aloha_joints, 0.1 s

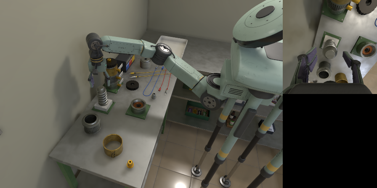R joints 23 111 -83 60 -75 106 -69, 831 101 173, 0 0 -100, -94 -34 0, 77. Torso joints 618. Base. Camera 367 806 822, 23 -71 -66, -95 -32 3
[0.394, 1.936, -1.448, 1.041, -1.306, 1.854, -1.209, 0.65, 0.618, 0.000, 0.000, 0.000]

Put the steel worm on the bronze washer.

[0.414, 1.899, -1.462, 1.093, -1.321, 1.813, -1.188, 0.65, 0.618, 0.000, 0.000, 0.000]
